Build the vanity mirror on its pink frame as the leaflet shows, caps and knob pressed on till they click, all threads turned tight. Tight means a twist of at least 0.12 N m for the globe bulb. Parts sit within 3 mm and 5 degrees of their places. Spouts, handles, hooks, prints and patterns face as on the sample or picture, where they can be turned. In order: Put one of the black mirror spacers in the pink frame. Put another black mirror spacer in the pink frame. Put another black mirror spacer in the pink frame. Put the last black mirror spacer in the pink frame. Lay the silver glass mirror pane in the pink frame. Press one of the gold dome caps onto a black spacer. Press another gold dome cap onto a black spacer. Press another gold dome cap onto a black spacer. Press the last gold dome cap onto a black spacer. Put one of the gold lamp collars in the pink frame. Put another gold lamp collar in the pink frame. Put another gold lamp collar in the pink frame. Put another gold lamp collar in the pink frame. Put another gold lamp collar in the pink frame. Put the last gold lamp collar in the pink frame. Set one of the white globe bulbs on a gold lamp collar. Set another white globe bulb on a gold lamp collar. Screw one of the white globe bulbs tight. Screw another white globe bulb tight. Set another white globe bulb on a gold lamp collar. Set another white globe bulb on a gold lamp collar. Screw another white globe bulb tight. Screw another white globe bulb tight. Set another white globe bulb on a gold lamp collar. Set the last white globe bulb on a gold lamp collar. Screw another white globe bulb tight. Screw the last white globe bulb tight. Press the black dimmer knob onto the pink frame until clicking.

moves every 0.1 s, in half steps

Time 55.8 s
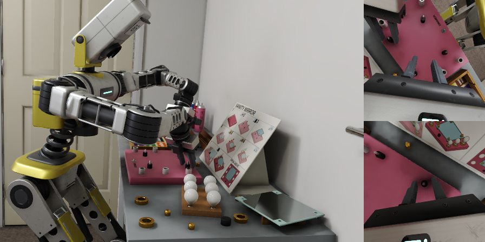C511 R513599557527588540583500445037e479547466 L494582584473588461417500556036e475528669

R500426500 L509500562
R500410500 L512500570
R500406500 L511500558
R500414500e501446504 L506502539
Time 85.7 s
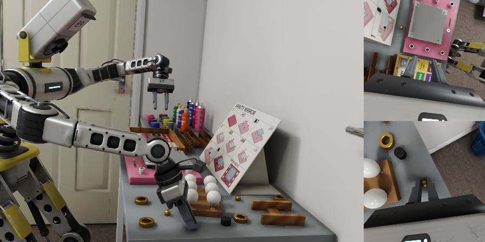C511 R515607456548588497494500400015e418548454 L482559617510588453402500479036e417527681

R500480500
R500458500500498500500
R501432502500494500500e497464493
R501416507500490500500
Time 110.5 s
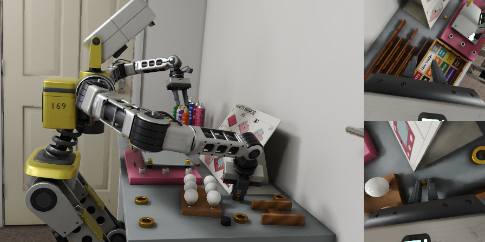C511 R552607509503588548600500494015e484548455 L505559657526588460416500445036e422527693

R500480500
R501454502
R500426503
R496410508
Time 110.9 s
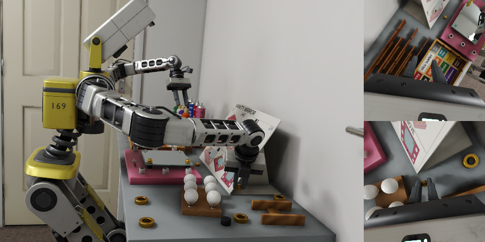C511 R552596509503588547600500493015e484546454 L505559657526588460416500445036e422527693

R486408524
R475418543
R462442564e503478500
R453468582e507484505
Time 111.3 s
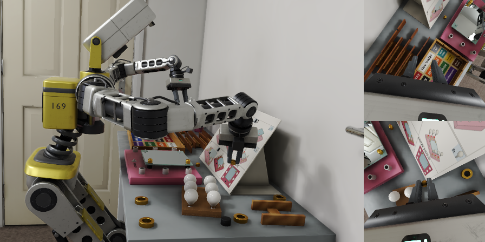C511 R545580520503588547600500493015e484541454 L505559657526588460416500445036e422527693

R448490591
R446502595
R445510598
R445510598
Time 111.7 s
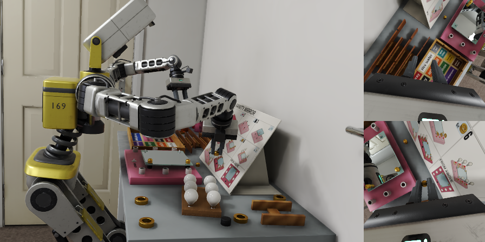C511 R535581538503588547600500494015e488540457 L505559657526588460416500445036e422527693

R446510595
R446510595e537498542
R446510595e540498550
R446508595e542496559
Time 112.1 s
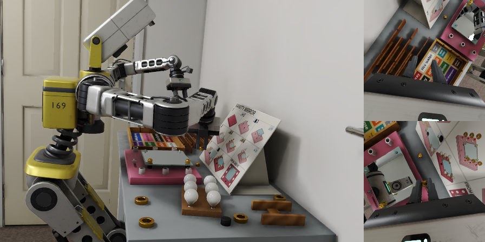C511 R522583562503588547600500494015e496541466 L505560657526588460416500445036e421527693

R446508595
R446508595
R444508594
R449508590
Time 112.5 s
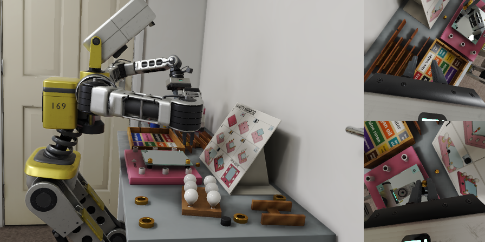C511 R510585583503588547600500494015e506541482 L505559657526588460416500445036e422527693

R458510575
R468512556
R481520533
R491526515
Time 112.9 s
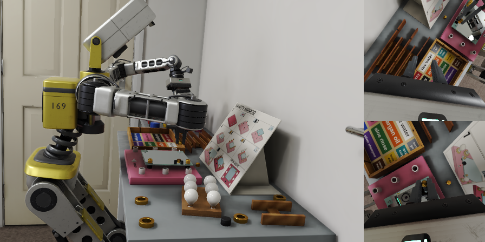C511 R505589593503588547600500494015e509542495 L505559657526588460416500445036e422527693

R498522504
R500512500
R500508500
hold
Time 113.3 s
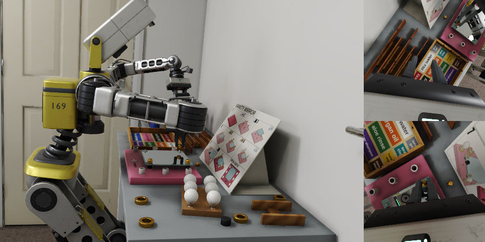C511 R504591594503588548600500494015e509544496 L505559657526588460416500445036e422527693

hold
R500502500
hold
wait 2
R500502497
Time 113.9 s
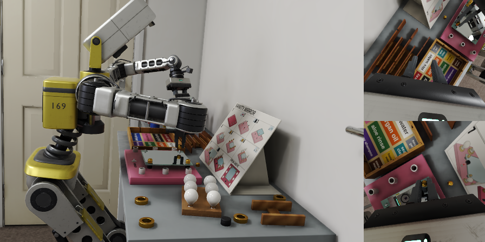C511 R504592594503588548600500494015e509544496 L505559657526588460416500445036e422527693

R502506496
R502510496
R502512499
R502512499
